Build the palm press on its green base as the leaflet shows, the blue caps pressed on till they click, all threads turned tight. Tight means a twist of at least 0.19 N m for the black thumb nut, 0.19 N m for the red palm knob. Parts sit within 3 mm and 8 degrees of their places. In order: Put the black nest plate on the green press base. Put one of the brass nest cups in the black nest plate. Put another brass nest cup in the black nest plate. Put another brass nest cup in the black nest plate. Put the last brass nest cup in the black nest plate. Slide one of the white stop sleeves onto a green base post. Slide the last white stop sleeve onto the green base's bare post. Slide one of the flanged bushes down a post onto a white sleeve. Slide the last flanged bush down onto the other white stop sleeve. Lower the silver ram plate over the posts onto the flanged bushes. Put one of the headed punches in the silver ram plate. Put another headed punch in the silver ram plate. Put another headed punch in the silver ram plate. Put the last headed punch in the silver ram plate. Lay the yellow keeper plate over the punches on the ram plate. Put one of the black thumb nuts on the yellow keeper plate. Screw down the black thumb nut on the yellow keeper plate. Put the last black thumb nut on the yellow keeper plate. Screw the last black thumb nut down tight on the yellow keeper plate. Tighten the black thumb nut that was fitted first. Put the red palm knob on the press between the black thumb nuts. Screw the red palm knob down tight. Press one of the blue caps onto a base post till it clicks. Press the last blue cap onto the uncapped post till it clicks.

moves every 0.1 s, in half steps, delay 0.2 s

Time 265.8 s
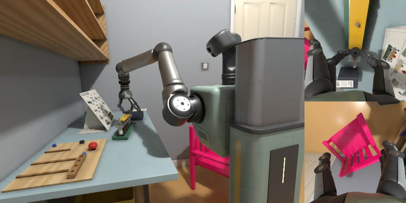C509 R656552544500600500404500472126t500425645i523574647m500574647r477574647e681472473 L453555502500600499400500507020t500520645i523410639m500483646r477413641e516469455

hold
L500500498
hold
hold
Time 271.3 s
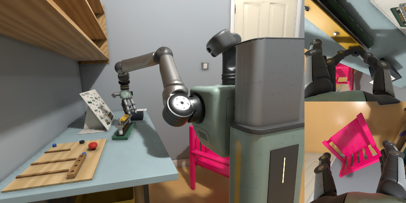C509 R656551544500600500404500472126t500425645i523574647m500574647r477574647e681472473 L453555501500600500454500589020t500521644i523416643m500483646r477418643e517474460

Lt500497499i500501500m500504499r500501500
Lt500499500i500500499m500502500r500498499
L500500498500496500500t500499500i500499499m500501500r500498499
L500500498500486500500t500499500m500501500r500499500
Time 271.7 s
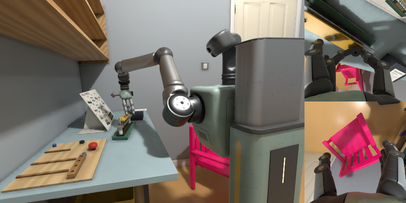C509 R656551544500600500404500472126t500425645i523574647m500574647r477574647e681472473 L453555501500600500458500591021t500521645i523418643m500482646r477420644e517474460

L500500498502454500500t500501500i500499500m500500499
L500500498502424500500
L500500498500412500500t500502500m500500499
L500500498500410500500m500499500
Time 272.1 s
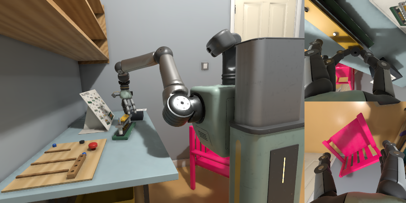C509 R656552544500600500404500472126t500425645i523574647m500574647r477574647e681472473 L453555501500600500431500572024t500522645i523416642m500481646r477419644e517472458

L500500498500410500500
L500500498500408500500e487482478
L500498498500408500500i500491495m500498500r500490494e491488486
L500498498500408500500i500488493r500487492e495496495
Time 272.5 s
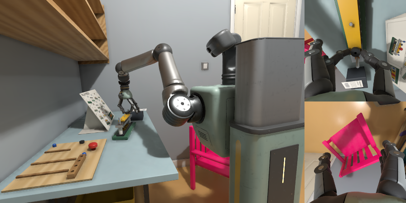C509 R656552544500600500404500472126t500425645i523574647m500574647r477574647e681472473 L453555502500600500401500511026t500523645i523416642m500480646r477419644e515468454

L500500498500410500500i500489492r500486492e496502501
L500500498500410500500i500492493r500489492e497502503
L500498498500408500500i500492493r500491493e496500501
L500498498500414500500i500491493r500493495
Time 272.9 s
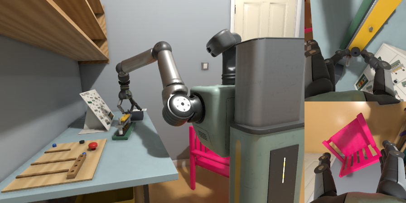C509 R656551544500600500404500472126t500425645i523574647m500574647r477574647e681472473 L453555502500600500422500438027t500523645i523406637m500479646r477404635e515468453

L500500498500446500500r500495496
Li500494495
hold
Li500499499r500498498
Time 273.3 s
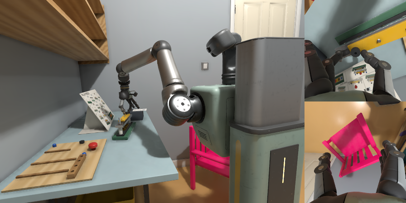C509 R656551544500600500404500472126t500425645i523574647m500574647r477574647e681472473 L453555502500600499446500416027t500523645i523399630m500478646r477399631e514467452

Lt500498500r500498498
L500498498502502500500t500499500
L500498498502504500500t500494498i500501500m500508498r500499499
L500498498500506500500t500486495i500502502m500520493r500501501
L500498498500516500500t500479491i500505504m500530486r500504503
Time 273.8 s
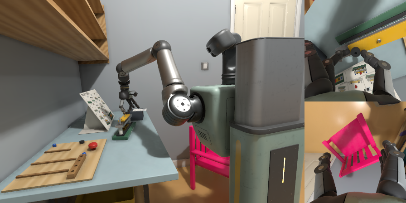C509 R656552544500600500404500472126t500425645i523574647m500574647r477574647e681472473 L453555502500600500445500417025t500523645i523400631m500479646r477400632e514466452

L500498498500552500500t500482493i500506505m500524489r500507505
L500496498500590500500t500484495i500507505m500520492r500507506
L500496498500608500500t500486495i500507505m500519492r500507505
L499498496500608500500t500487495m500518493r500507504
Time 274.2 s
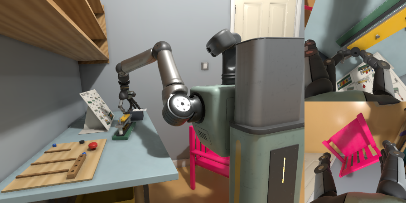C509 R656551544500600500404500472126t500425645i523574647m500574647r477574647e681472473 L453555502500600500417500443019t500520644i523406637m500483645r477406636e515468455

L499498496500608500500t500488496i500505503m500517494r500507504
L501498496500610500500t500489496m500515494r500506504
L499498496500610500500t500490497i500504502m500514495r500507504e502510510
L499498496500608500500t500491497i500504502m500513495e498500498
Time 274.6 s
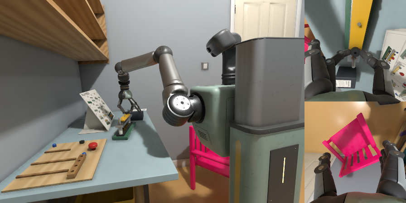C509 R656552544500600500404500472126t500425645i523574647m500574647r477574647e681472473 L453555501500600500403500523019t500520644i523413641m500483646r477414641e517473460

L499496496502610500500i500504502r500502501e498502500
L499498496500602500500t500492497i500504502m500512496r500502501e498500500
L500498498500564500500i500504502m500511496
hold
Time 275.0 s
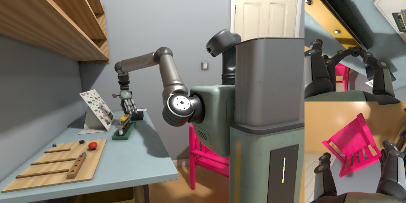C509 R656551544500600500404500472126t500425645i523574647m500574647r477574647e681472473 L453555501500600500449500586020t500520645i523417643m500483646r477418644e517473460

Li500503501m500510496
hold
Lt500493498i500502501
hold
Lt500492497m500511496
L500496498
hold
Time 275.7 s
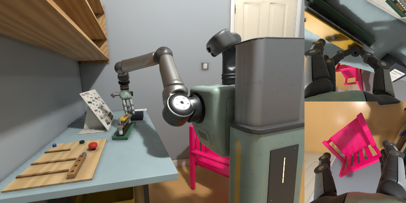C509 R656552544500600500404500472126t500425645i523574647m500574647r477574647e681472473 L453555501500600500457500590020t500520645i523422645m500482646r477420644e517473460

hold
L502496498500496500500t500496499m500506498
L502498498500484500500t500501500m500501500
L500498498500448502500m500499500
L500498498500412500500t500501500e491482479
L502498498500394500500t500501500m500499500
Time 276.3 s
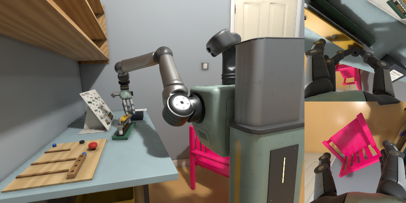C509 R656551544500600500404500472126t500425645i523574647m500574647r477574647e681472473 L453555501500600500448500585022t500521645i523422645m500482646r477420644e517472459

L500500498500388500500t500501500
L500500498502390500500
L500500498500392500500e494494491
L500498498500390500500t500501500i500491495m500499500r500492495e496504501
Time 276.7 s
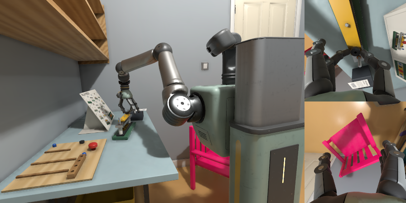C509 R656552544500600500404500472126t500425645i523574647m500574647r477574647e681472473 L453555502500600500402500522024t500522645i523422645m500480646r477420645e515467453

L500500500500390500500i500490495r500491495e497506505
L500498500500390500500i500491495e497504503
L498498498500398500500e496500501
L500500498500438500500
